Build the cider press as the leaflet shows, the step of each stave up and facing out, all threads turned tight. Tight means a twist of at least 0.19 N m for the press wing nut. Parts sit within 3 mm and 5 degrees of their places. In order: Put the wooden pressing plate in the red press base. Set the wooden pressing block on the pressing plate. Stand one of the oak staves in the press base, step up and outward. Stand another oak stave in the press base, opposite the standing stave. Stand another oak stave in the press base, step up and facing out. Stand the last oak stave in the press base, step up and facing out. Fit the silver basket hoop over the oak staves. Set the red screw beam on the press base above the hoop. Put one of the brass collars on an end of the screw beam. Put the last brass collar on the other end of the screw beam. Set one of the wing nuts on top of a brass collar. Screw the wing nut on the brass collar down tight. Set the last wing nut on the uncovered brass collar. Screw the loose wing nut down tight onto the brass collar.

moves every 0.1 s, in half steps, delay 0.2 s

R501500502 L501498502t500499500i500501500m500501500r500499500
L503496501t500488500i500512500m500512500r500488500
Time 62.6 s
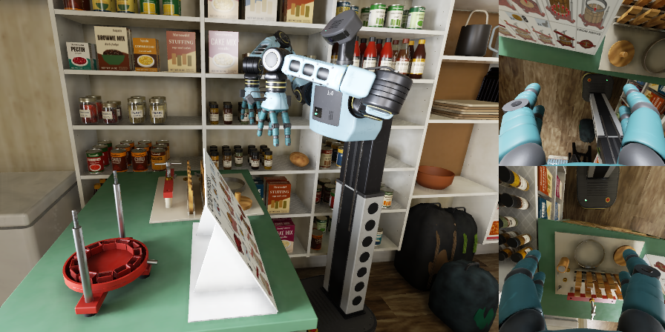C518 R501551570500600500534500406112t519434631i519566631m481566631r481434631e532470635 L518548472500600500466500594112t519566631i519434631m481434631r481566631e585510437

L503494501t500488500i500512500m500512500r500488500
L504492502t500489500i500511500m500511500r500489500
R504498502 Lt500489500i500511500m500511500r500489500
Lt500489500i500511500m500511500r500489500
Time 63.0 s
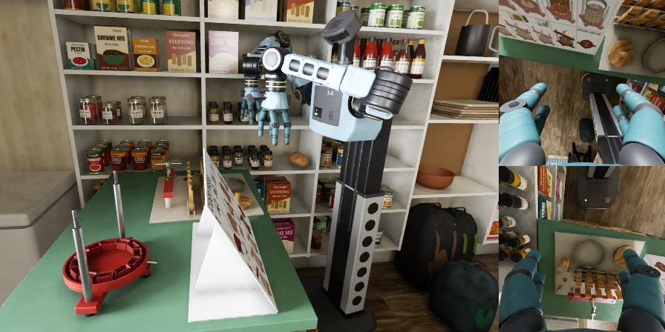C518 R501551570500600500534500406112t519434631i519566631m481566631r481434631e532470635 L518548472500600500466500594094t519555631i519444631m481444631r481556631e585510437

L501498502t500489500i500511500m500511500r500489500
Lt500489500i500511500m500511500r500489500
Lt500489500i500511500m500511500r500489500
Lt500489500i500511500m500511500r500489500
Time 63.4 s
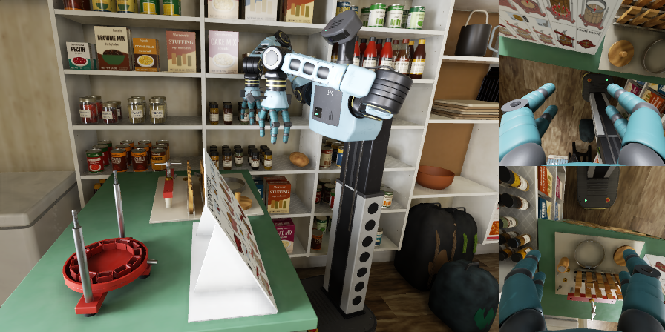C518 R501551570500600500534500406112t519434631i519566631m481566631r481434631e532470636 L518547472500600500466500594069t519542631i519456631m481456631r481544631e584510437

Lt500490500i500512500m500512500r500488500
L504498502t500495500i500506500m500506500r500494500
L505498504t500496500i500506500m500506500r500494500
Lt500495499i500506499m500506499r500494499
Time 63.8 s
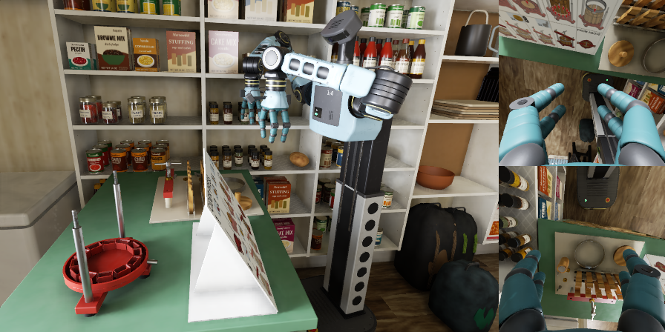C518 R501551570500600500534500406112t519434631i519566631m481566631r481434631e532470636 L518547472500600500466500594043t519529632i519469632m481469632r481531632e584510437

Lt500489497i500515496m500515496r500485496
Lt500500499i500501500m500501500r500499500
Lt500504501
hold
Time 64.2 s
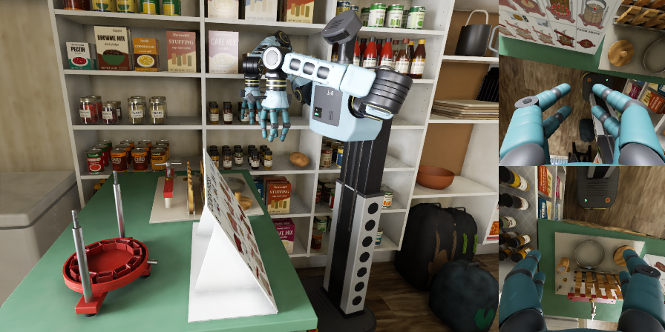C518 R501551570500600500534500406112t519434631i519566631m481566631r481434631e532470636 L519547472500600500466500594025t519521630i519479630m481479630r481521630e585510437

B500501499
Li500499500m500499500r500501500 B501508495
B504520488
B507534480
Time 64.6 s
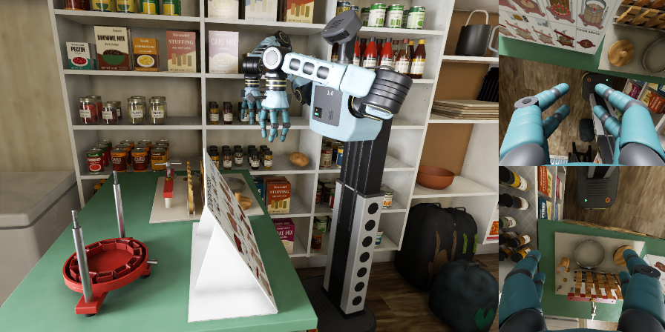C518 R501551570500600500533500406112t519434631i519566631m481566631r481434631e532470635 L519547472500600500467500594036t519526631i519474631m481474631r481526631e584510437

B509544474
B510551470
B511554469
B511553469
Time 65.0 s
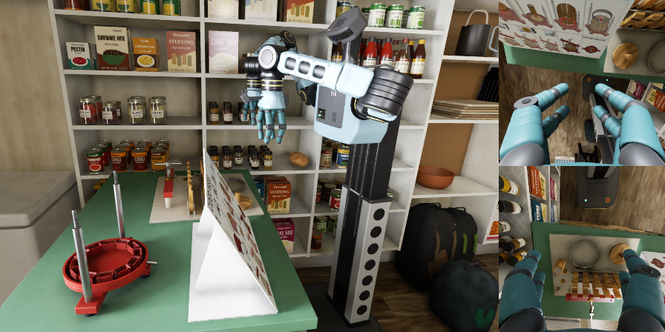C518 R504551561500600500527500404112t519434631i519566631m481566631r481434631e538470626 L515547462500600500473500596036t519526631i519474631m481474631r481526631e580510425

B509547472
B507538477
B505527484
B503514491
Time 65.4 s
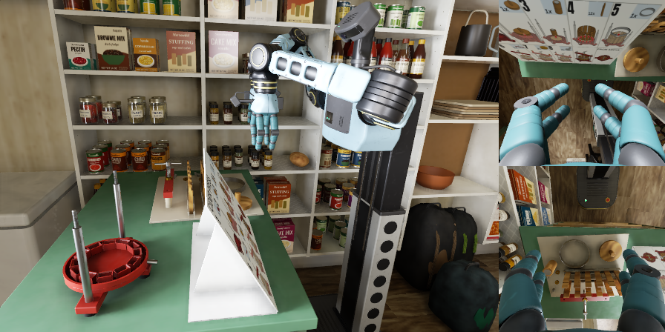C518 R507551546500600500519500402112t519434631i519566631m481566631r481434631e547470609 L509547447500600500481500598036t519526631i519474631m481474631r481526631e570510405

B501504495
B500502491
B500505482
B501508473
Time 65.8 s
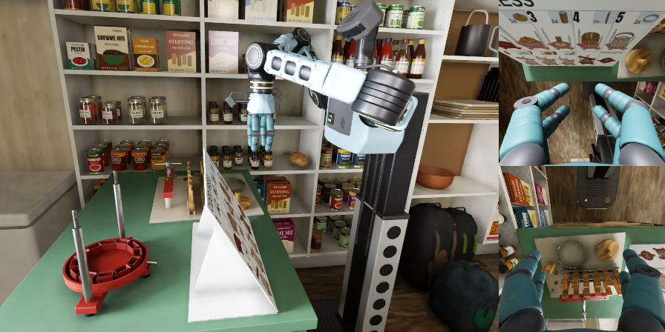C518 R508551544500600500516500401112t519434631i519566631m481566631r481434631e550470604 L507547445500600500484500599036t519526631i519474631m481474631r481526631e565510399

B501511464
B501514456
B501517448
B502518442
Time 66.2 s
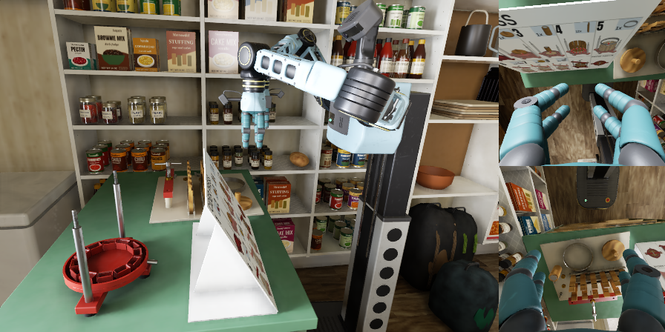C518 R511551550500600500507500400112t519434631i519566631m481566631r481434631e557470604 L501547451500600500493500600036t519526631i519474631m481474631r481526631e557510399

B502520436
B502521430
B502523425
B503524423
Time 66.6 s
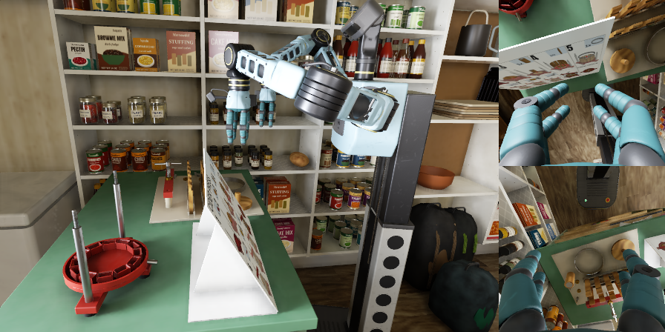C518 R519551558500600500488500401112t519434631i519566631m481566631r481434631e573470604 L491547463500600500511500599036t519526631i519474631m481474631r481526631e537510402

B503524421
B503524419
B503525418
B503525419
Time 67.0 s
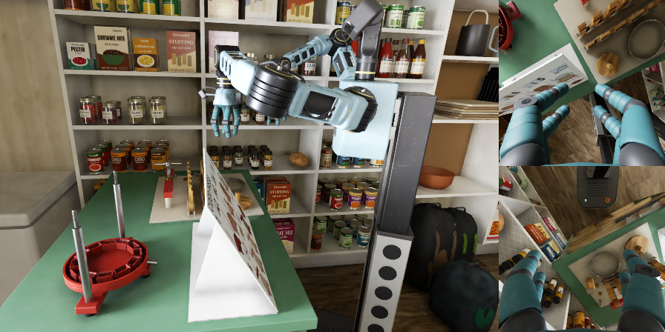C518 R531550567500600500465500406112t519434631i519566631m481566631r481434631e594470599 L481547481500600500535500594036t519526631i519474631m481474631r481526631e512510411

B503524421
B502523424
B502522428
B502521433
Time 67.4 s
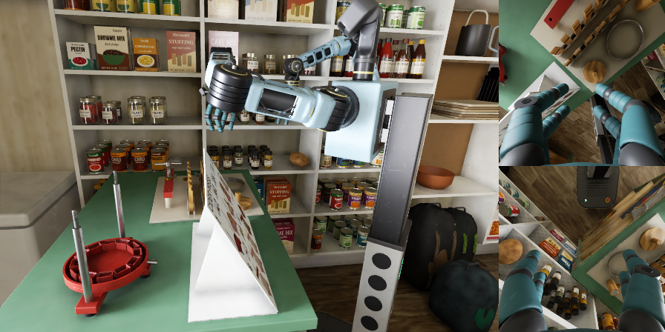C518 R545551574500600500444500417112t519434631i519566631m481566631r481434631e614470589 L476547502500600500556500583036t519526631i519474631m481474631r481526631e489510426

B502519439
B502517445
B501515452
B501512460
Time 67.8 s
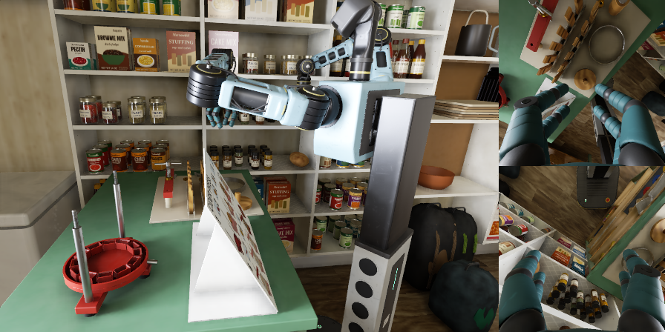C518 R557551576500600500429500430112t519434631i519566631m481566631r481434631e628470577 L475547520500600500571500570036t519526631i519474631m481474631r481526631e473510443

B501509468
B500507477
R503500501 B500505486
hold
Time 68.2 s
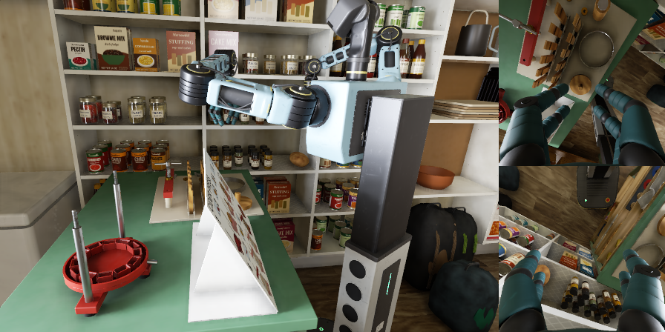C518 R565551577500600500421500439112t519434631i519566631m481566631r481434631e636470569 L477547530500600500579500561036t519526631i519474631m481474631r481526631e465510456

hold
hold
hold
hold
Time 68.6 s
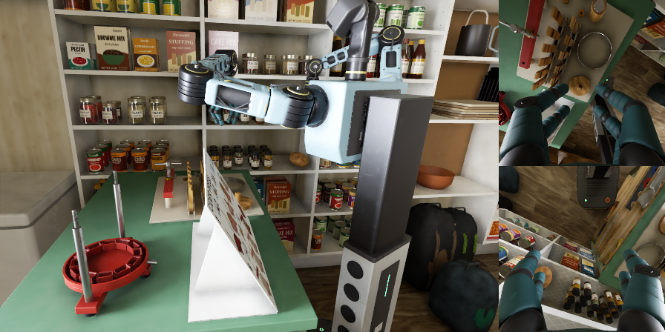C518 R565551577500600500420500440112t519434631i519566631m481566631r481434631e637470567 L477547531500600500580500560036t519526631i519474631m481474631r481526631e463510458

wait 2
R502494499 L502494499
R502480499e498482501 L502480499e499482503
R502462499e498464501 L502460499e499464503
R503446498e498450501 L503444498e499448503
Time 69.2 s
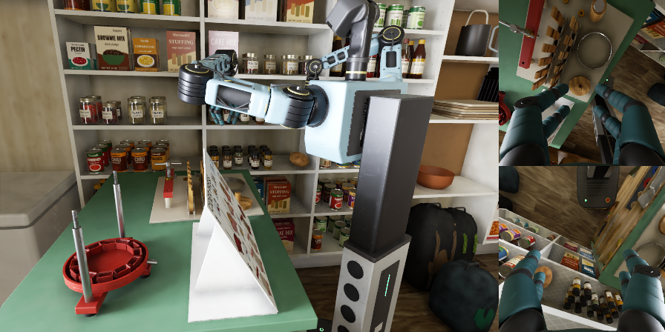C518 R565550577500600500420500440112t519434631i519566631m481566631r481434631e637470567 L477547531500600500580500560036t519526631i519474631m481474631r481526631e463510458

R503438498e500446500 L503438498e499444503
R503440498e498446501 L503440498e499444503
R502450499e495446503 L502450499e499448503
R502470499e493460505 L502470499e500462500
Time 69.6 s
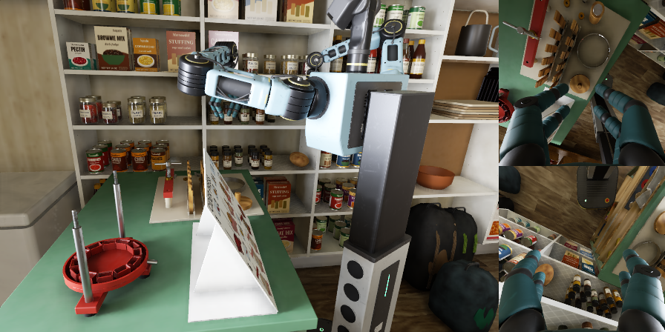C518 R565543577500600500420500440112t519434631i519566631m481566631r481434631e638463567 L477539531500600500580500560036t519526631i519474631m481474631r481526631e463503458

hold
hold
hold
hold
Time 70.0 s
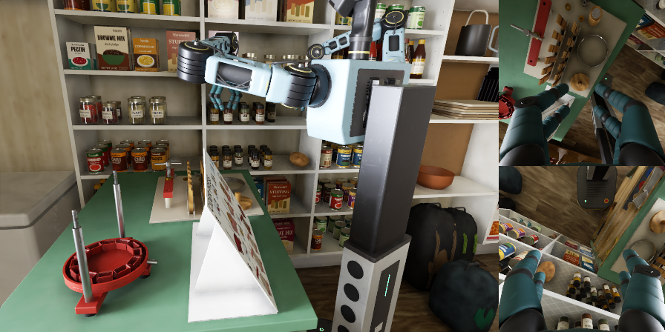C518 R565537577500600500420500440112t519434631i519566631m481566631r481434631e637456567 L477533531500600500580500560036t519526631i519474631m481474631r481526631e463496458

L507512493
L511532485
L518566473
L523594463500502500500
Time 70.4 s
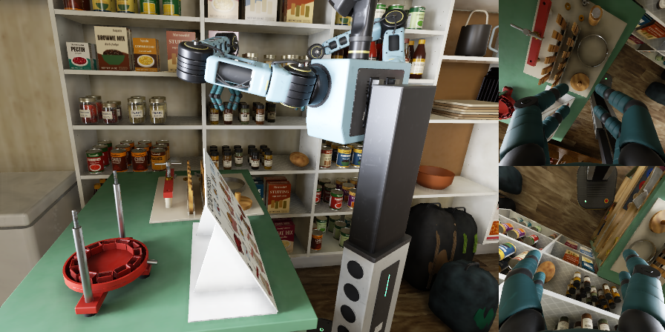C518 R565536577500600500420500440112t519434631i519566631m481566631r481434631e637455567 L477534531500600500580500560036t519526631i519474631m481474631r481526631e463496458

L527614455
L531622453500502500500
L532626451
L534626450500502500500
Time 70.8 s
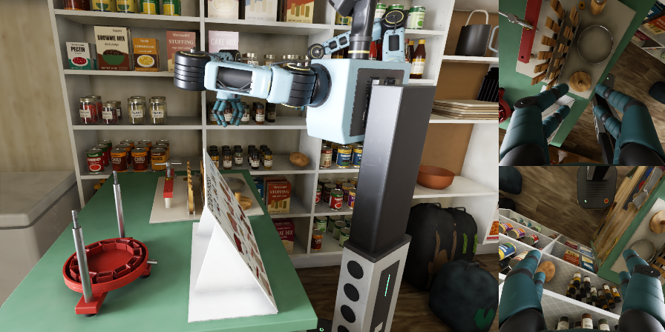C518 R565536577500600500420500440112t519434631i519566631m481566631r481434631e637456567 L481550525500600500580500560036t519526631i519474631m481474631r481526631e462501452

L534628450
L534628450500502500500e503532469
L534628450502502499500
L531626450
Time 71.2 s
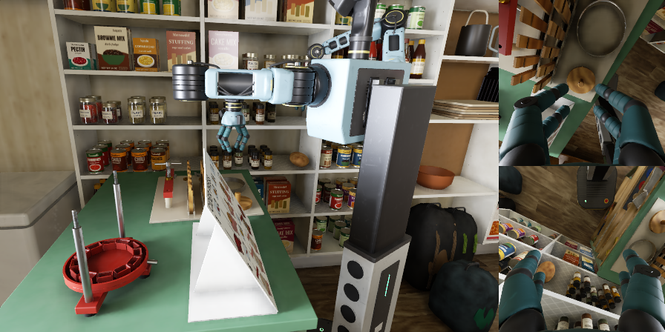C518 R565536577500600500420500440112t519434631i519566631m481566631r481434631e637456567 L486572517500600500581501559036t519526631i519474631m481474631r481526631e463509445

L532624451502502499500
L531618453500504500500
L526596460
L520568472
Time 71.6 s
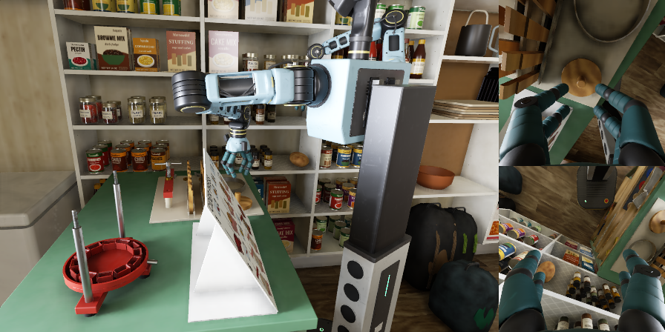C518 R565536577500600500420500440112t519434631i519566631m481566631r481434631e637456567 L491593509500600500581500558036t519526631i519474631m481474631r481526631e463515441

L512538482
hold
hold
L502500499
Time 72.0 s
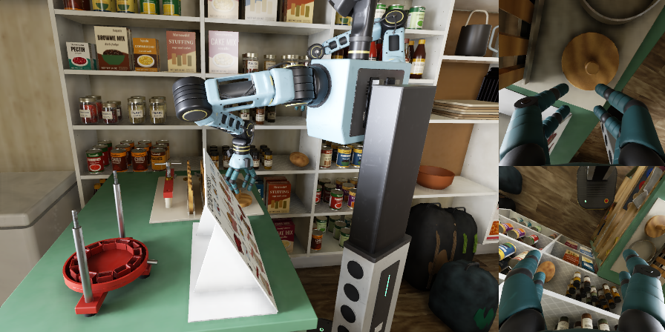C518 R565536577500600500420500440112t519434631i519566631m481566631r481434631e637456567 L494605505500600500582500557036t519526631i519474631m481474631r481526631e464519441

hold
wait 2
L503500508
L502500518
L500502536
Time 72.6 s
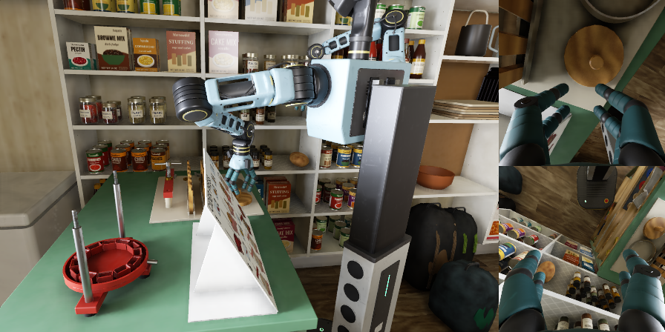C518 R565536577500600500420500440112t519434631i519566631m481566631r481434631e637456567 L494605505500600500582500557036t519526631i519474631m481474631r481526631e464519441

L502502549
L501502548
L501502538
L502500521
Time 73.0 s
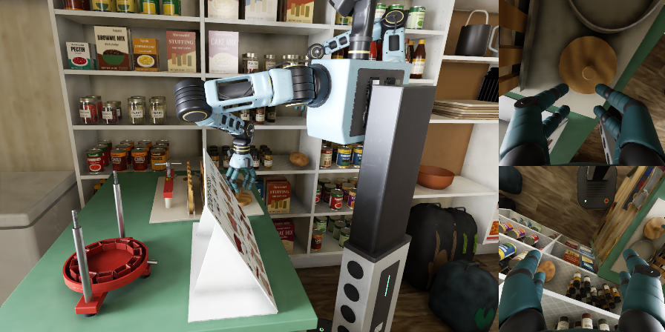C518 R565536577500600500420500440112t519434631i519566631m481566631r481434631e637456567 L494606511500600500582500557036t519526631i519474631m481474631r481526631e463520446

hold
hold
hold
hold
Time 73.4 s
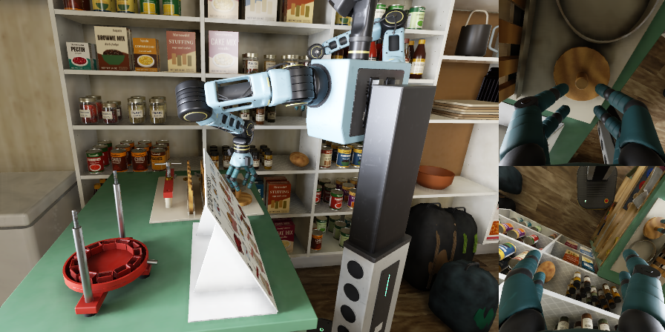C518 R565536577500600500420500440112t519434631i519566631m481566631r481434631e637456567 L494606514500600500582500557036t519526631i519474631m481474631r481526631e463521451

hold
L500512500e500498510
L502524499
L502534499
L502534499502500499500t500493500i500506500m500506500r500494500
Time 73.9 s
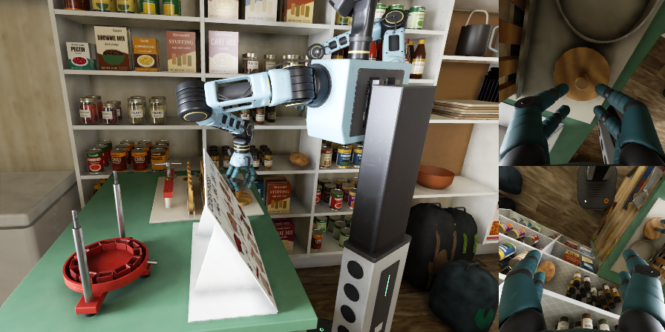C518 R565536577500600500420500440112t519434631i519566631m481566631r481434631e637456567 L494606514500600500582500557036t519526631i519474631m481474631r481526631e463521451

L502528499t500496499i500505499m500505499r500495499
L502516499t500487496i500520494m500520494r500480494
Lt500495500i500505500m500505500r500495500
L502502499i500499501m500502501r500498501
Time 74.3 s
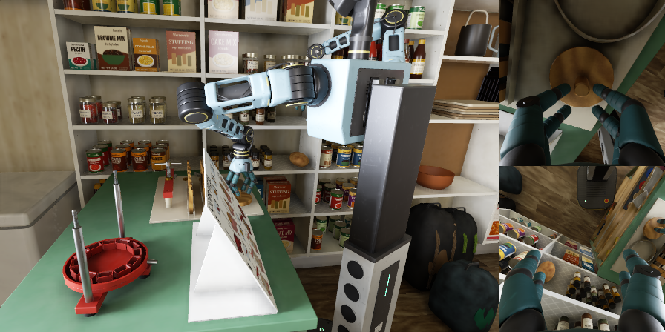C518 R565536577500600500420500440112t519434631i519566631m481566631r481434631e637456567 L494612515500600500582500557028t519522631i519477631m481477631r481523631e463523453

Lt500496499i500507498m500504499r500496499
Lt500485493i500526488m500522489r500478489
Lt500476486i500538476m500535477r500465477
Lt500476487m500528481r500472481
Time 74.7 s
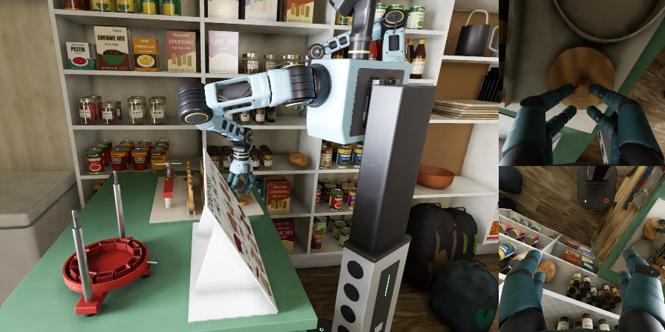C518 R566536577500600500420500440112t519434631i519566631m481566631r481434631e637456567 L494613515501600501582499557019t519518631i519482630m481485630r481515630e463523453

L502490499t500476488i500536478m500525484r500475484
L503472498i500536477
L502442499500496500500
L502408499500492500500t500477489i500536478
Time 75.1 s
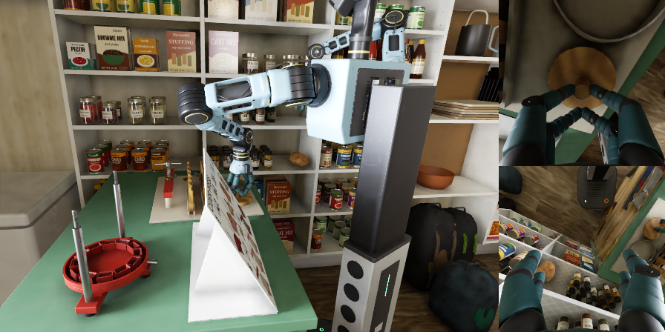C518 R565536577500600500420500440112t519434631i519566631m481566631r481434631e637456567 L494613515500600500582499557015t519516629i519485630m481495626r481505626e463523453

L497380495500488500500i500535479m500523484r500477484
L490366492500488500500t500478490m500523485r500477485
L470372481498486501500t500479490i500534480m500522485r500478485
L444388468498486501500
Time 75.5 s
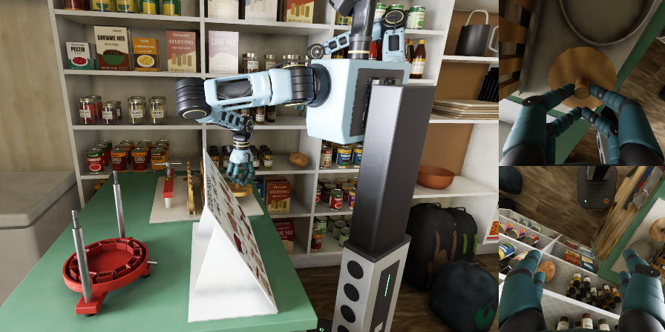C518 R565536577500600500420500440112t519434631i519566631m481566631r481434631e637456567 L493600515500600501580499560015t519516629i519485630m481495627r481505627e463518449

L417412453497486499500
L396434443499486498500t500479491i500533481m500521486r500479486
L384450436499486498500
L381458429500484500500
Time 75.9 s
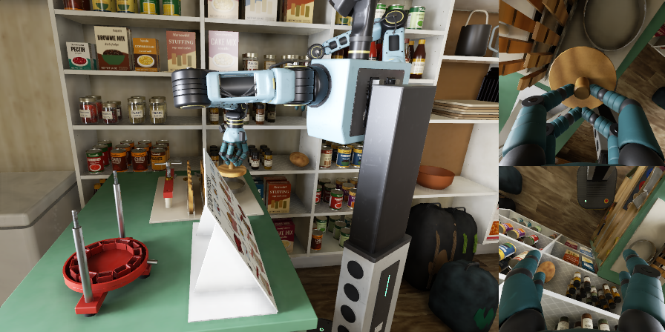C518 R566536577500600500420500440112t519434631i519566631m481566631r481434631e637456567 L485581510500600501575500566015t519516629i519485630m481495627r481505627e464512437

L385462421498484501500
L391460412499484503500t500480491i500532482m500520487r500480487
L404460401498486501500m500520488r500480488
L412458393498486501500t500481492i500531483m500519488r500481488e549502430
